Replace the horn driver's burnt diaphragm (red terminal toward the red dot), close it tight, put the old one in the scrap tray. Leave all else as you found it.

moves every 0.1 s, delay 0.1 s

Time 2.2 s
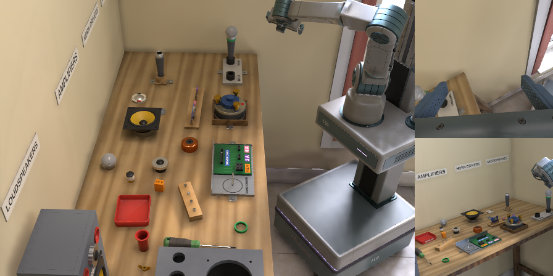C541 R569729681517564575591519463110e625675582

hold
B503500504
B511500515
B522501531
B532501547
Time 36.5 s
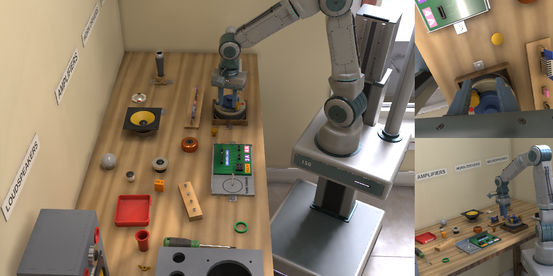C541 R515766606500600500407500536036e589663601

R515500515500554500500
R514500515500555500500
R512504513500552500500
R508512508500545500500
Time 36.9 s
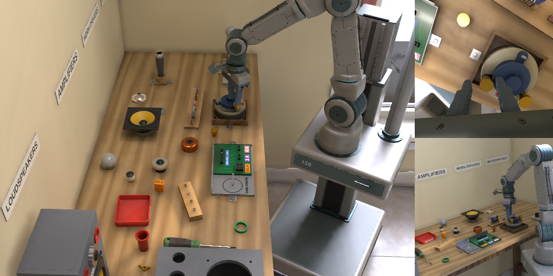C541 R521767613500600500460500592036e594661598

R504517504500531500500
R502517502500515500500
R501511500
R500505500
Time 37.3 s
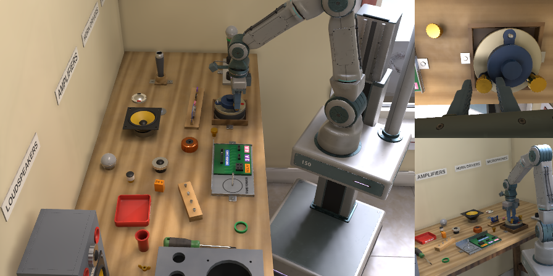C541 R522773614500600500497500600036e592662599

R500501500
hold
hold
R500500500500500500465
hold
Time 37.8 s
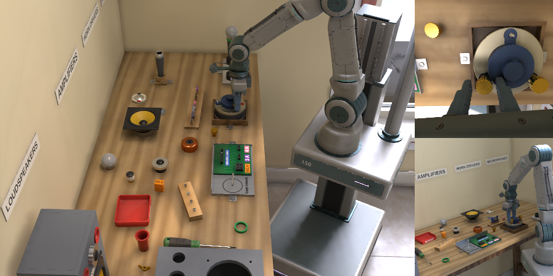C541 R523774614500600500496500600036e592662600

hold
hold
R500500500500491500500
R500500500500476500500
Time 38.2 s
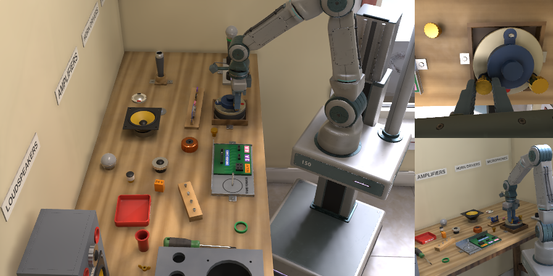C541 R523774614500600500496500600024e591662600

R500500500500461500500e501500505
R500500500500450500500
R500500500501445500500
R500500500501443500500
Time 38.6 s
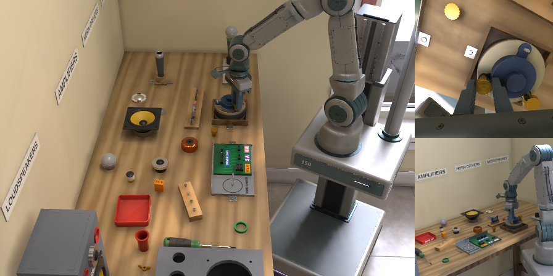C541 R523774614500600500448500586024e592662601

R500500499501443500500
R500500499501443500500
R500500499501443500500e502500506
R500500499501443500500
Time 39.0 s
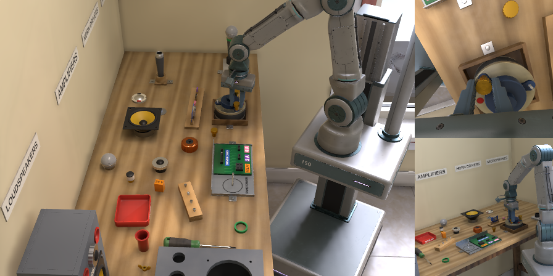C541 R522774614500600500402500520024e592662602

R500500499500443500500
R500500499500443500500
R500500499501443500500
R500500500501443500500
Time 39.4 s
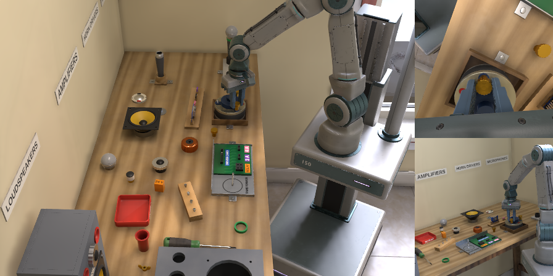C541 R522773614500600500419500441024e592662604

R500500500501443500500e501501508
R500500500501443499500
R500500500501443499500
R500500500501443499500
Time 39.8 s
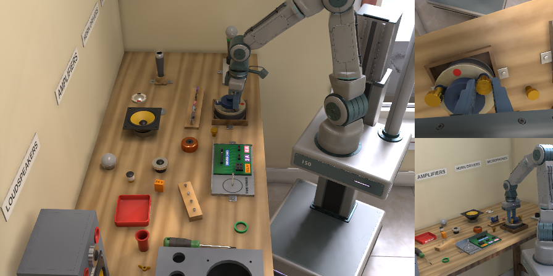C541 R522773614500600500488500401024e593662606

R500500500501443500500
R500500500501443500500e503502509
R500500500501443500500
R500500500501443500500
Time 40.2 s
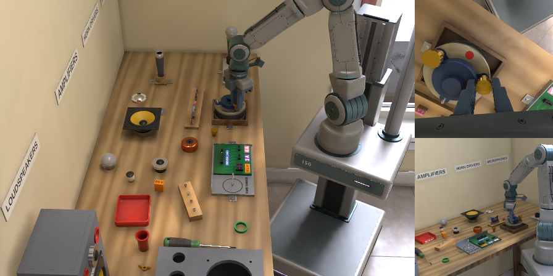C541 R522773614500600500565500424024e593663609

R500500500501443500500e503502513
R500501500501444500500
R500501500500444500500
R500501499500443500500e504506522
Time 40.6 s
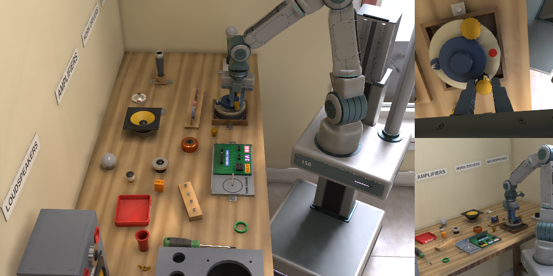C541 R522773614500600500600500497024e594664615

R500501499500443500500
R500501499500443500500
R500501499500443500500e503513534
R500501499500443500500
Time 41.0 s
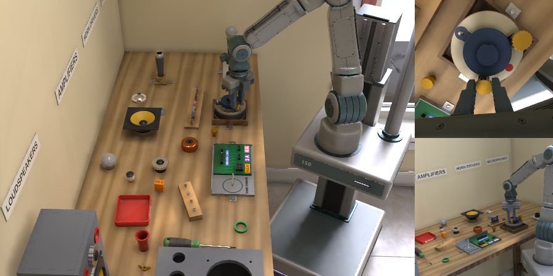C541 R522773614500600500570500571024e596667624

R500501499500447499500
R500502499500454499500
R500502499500467499500e498519531
R500502499499484500500
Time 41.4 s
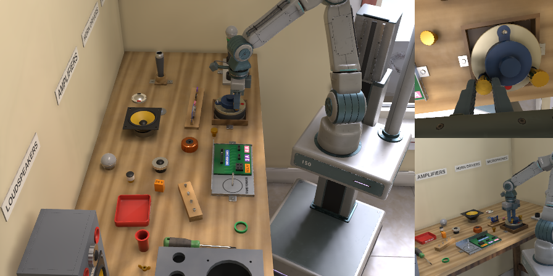C541 R522773614500600500502500600024e597674638

hold
hold
R500502499500501500510
hold
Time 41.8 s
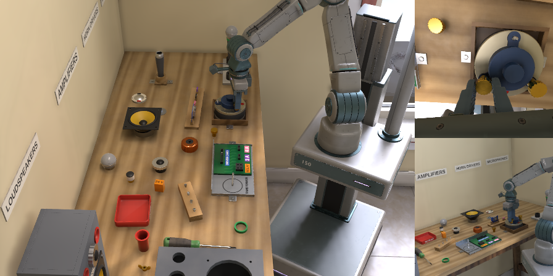C541 R522773614500600500487500599023e597677643

hold
hold
R500500500500503500500
R500500500500516500500
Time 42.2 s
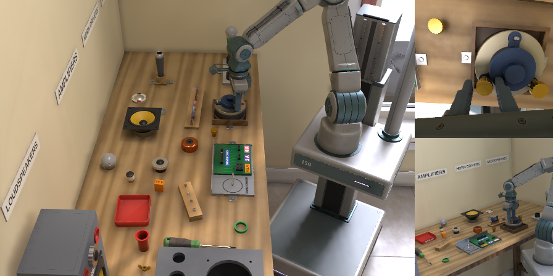C541 R522773614500600500488500599033e596677643

R500499500500532500500
R500499500500545500500
R500499500499553500500
R500500500499556500500
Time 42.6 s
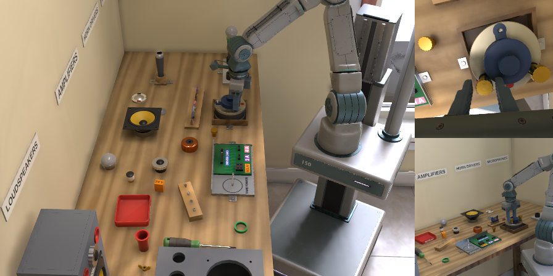C541 R522773614500600500528500596033e596672636

R500500500500556500500
R500499500500556500500
R500499500500557500500
R500499501500557500500
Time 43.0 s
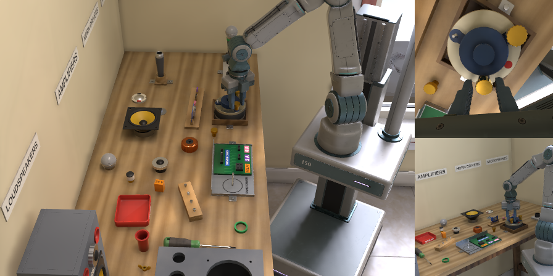C541 R522773614500600500589500545033e595666621

R500500500500556500500
R500500500500556500500e498497485
R500500500500556500500
R500500500500557500500
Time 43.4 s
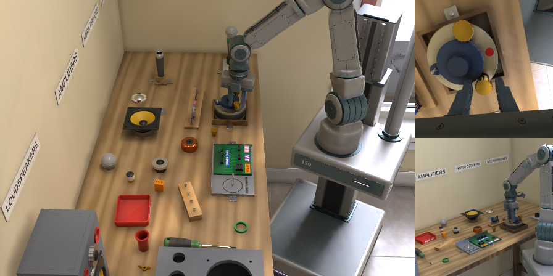C541 R522773614500600500594500465033e594664612

R500499500500557500500
R500500500500557500500e499498493
R500500500500556501500
R500500500499556501500
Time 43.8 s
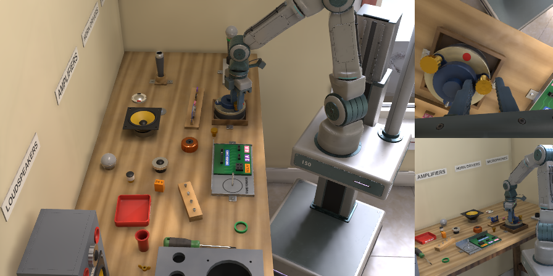C541 R522773614500600500537500407033e593663608

R500499500499557500500
R500500501499557500500
R500500500500557500500
R500500499500557500500e499499498
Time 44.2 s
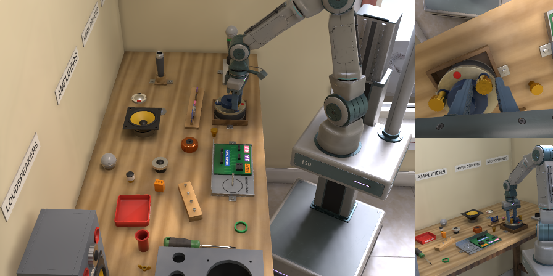C541 R522773614500600500457500410033e593662605

R499500500500557500500
R500500501499557501500
R500500500499556501500
R500500499499556500500
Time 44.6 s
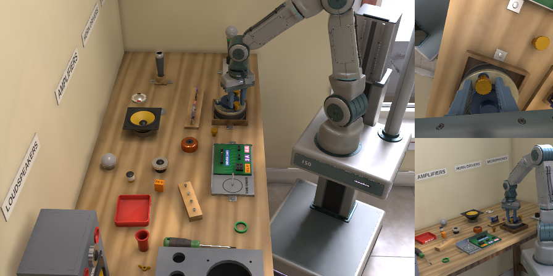C541 R522773614500600500404500471033e592662603

R500500500500557500500
R500500500500557500500
R500499500500557500500e501500500
R500500500499557500500
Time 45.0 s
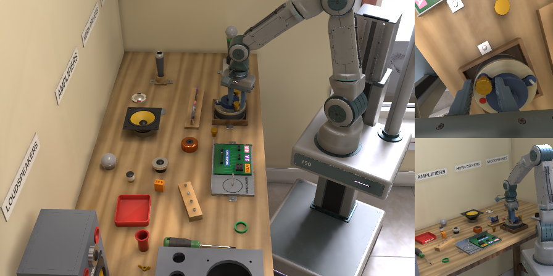C541 R522773614500600500414500550033e592662601

R500500501499556501500
R500500499500550501500
R500500500500541500500
R500500500500524500500
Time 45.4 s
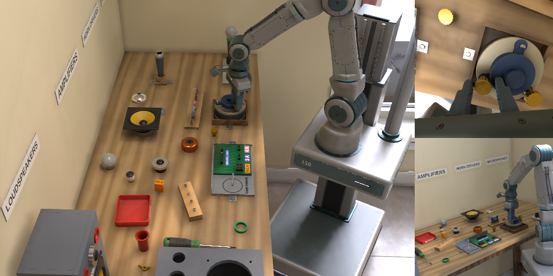C541 R522773614500600500475500597033e592662600

R500500500500509500500
hold
hold
R500500500500500500467
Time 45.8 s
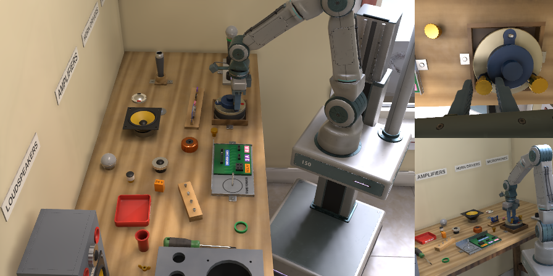C541 R522773614500600500497500600033e592662600

hold
hold
hold
R500500500500497500500
R500500500500485500500
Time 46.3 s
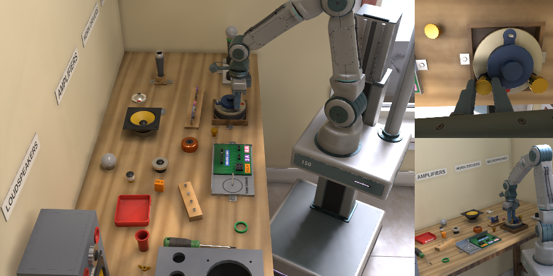C541 R522773614500600500497500600024e592662600

R500500500500470500500
R500500500500457500500
R500500500501450500500
R500500500501447500500e501500506
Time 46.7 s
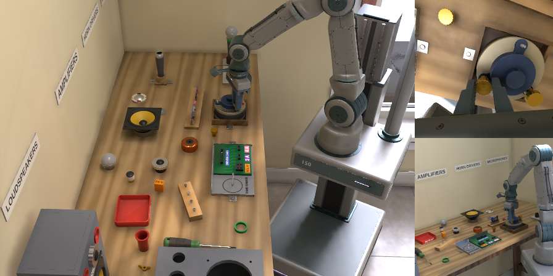C541 R522773614500600500459500591024e592662600

R500500500501446500500
R500500501501445500500
R500500501501445500500
R500500501501446500500
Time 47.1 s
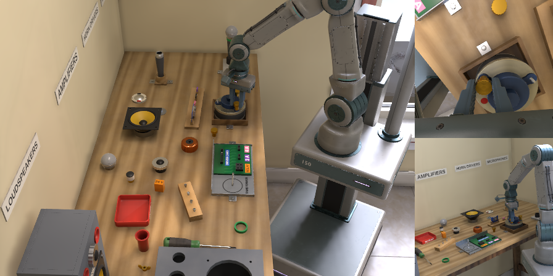C541 R522773614500600499407500536024e592662602

R500500501501446500500
R500500501501446500500
R499500500501446500500e502501505
R499500500501446500500
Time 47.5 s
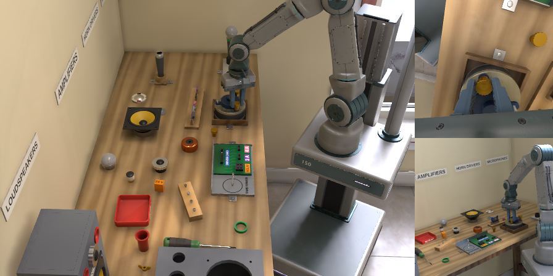C541 R522773614500600499409500459024e592662603

R499500500501446500500
R499500500501446501500
R499500500501445501500e502500507
R499500500501445500500
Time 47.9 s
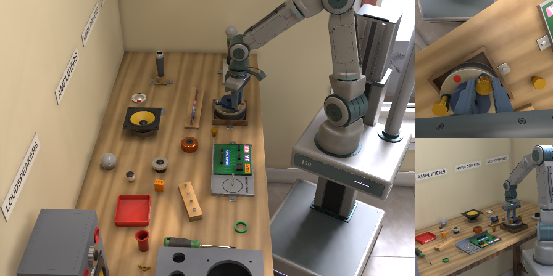C541 R523773614500600499464499407024e593662605

R499500500501446500500
R499500500501446500500
R499500500501446500500e502501508
R499500500501446500500
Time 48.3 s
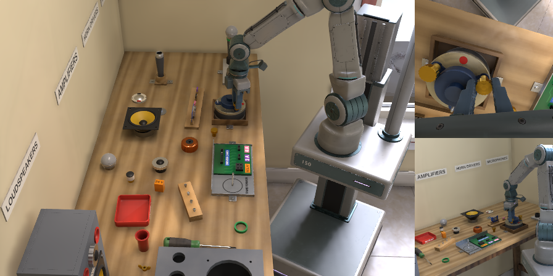C541 R523773614500600499541499409024e593663608

R499500500501446501500
R499500500501446501500e503502511
R499500500501445501500
R500500500501445500500
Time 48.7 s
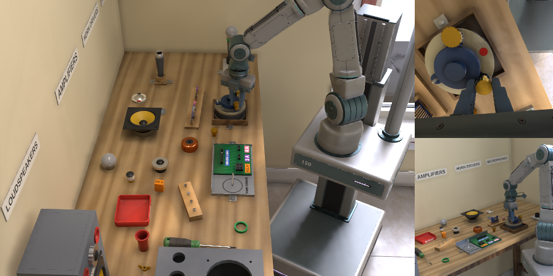C541 R522773614500600500593499464024e594663612

R500500500500446500500e503504517
R500501499500446500500
R500501499500446500500e504508526
R500501499500446500500
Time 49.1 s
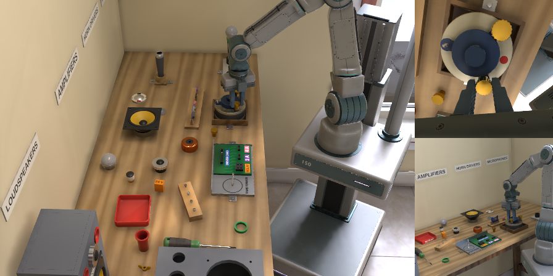C541 R522773614500600500591500542024e595665619

R500501499500446500500
R500501499500446500500
R500501499500447499500
R500501499500453499500e500521537
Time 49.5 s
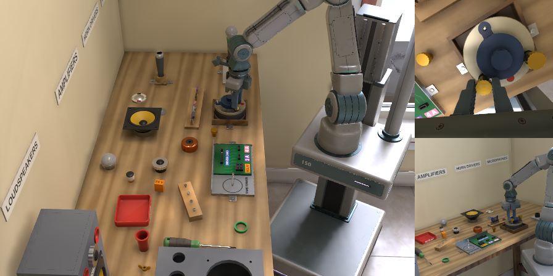C541 R522773614500600500535500594024e597670631

R500501499500462499500e499526542
R500501499499477500500
hold
hold
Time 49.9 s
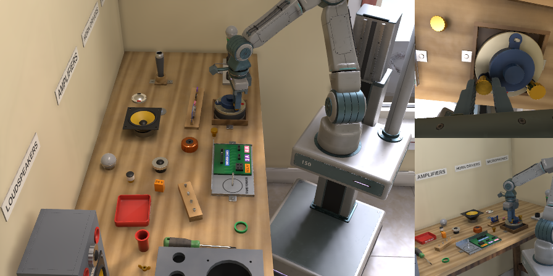C541 R522773614500600500480500598024e596679646

hold
R500501499500501500510
hold
R500501500
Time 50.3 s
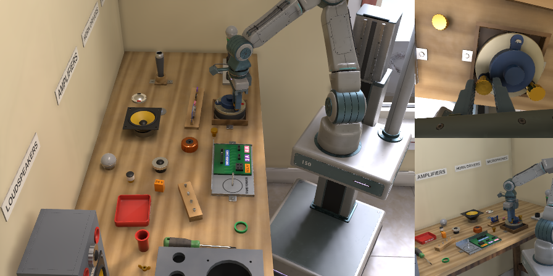C541 R522773614500600500479499598034e596679646

hold
R500500500499508500500
R500500500500522500500
R501500500500537500500
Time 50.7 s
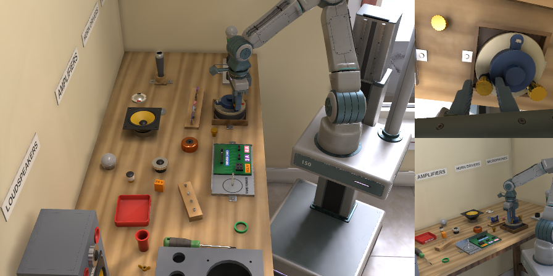C541 R522773614500600500484500599034e596678646

R500500499500547500500
R500499500500552500500
R500499501500554500500
R500499500500554500500
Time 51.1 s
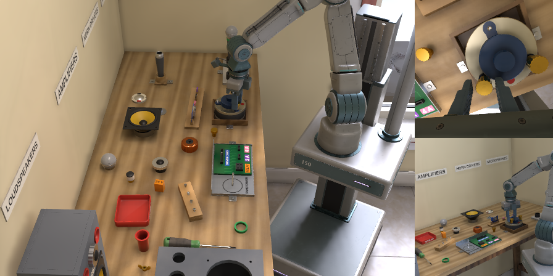C541 R522773614500600500545500589034e596671634

R500500500500554500500
R500500500500554501500
R500500500500553501500e498492477
R500499500500553500500
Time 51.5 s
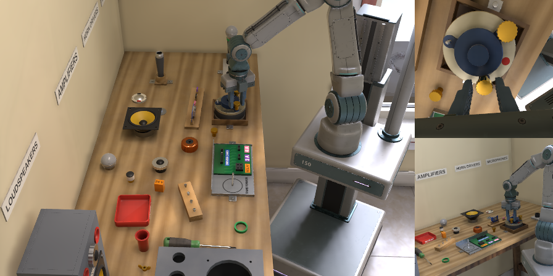C541 R522773614500600500595500530034e595666620

R500500501499554500500
R500499500499554500500
R500499500500554500500
R500500500500554500500e498498490
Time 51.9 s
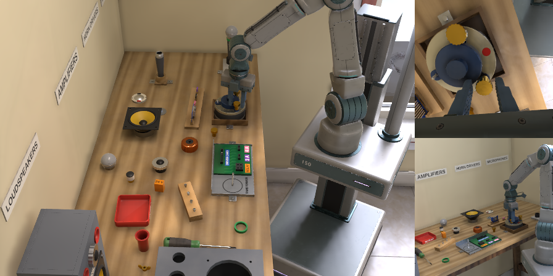C541 R522773614500600500589500454034e594663612

R500500500500554500500
R501500501499554500500
R500500500499554500500
R500500500500554500500
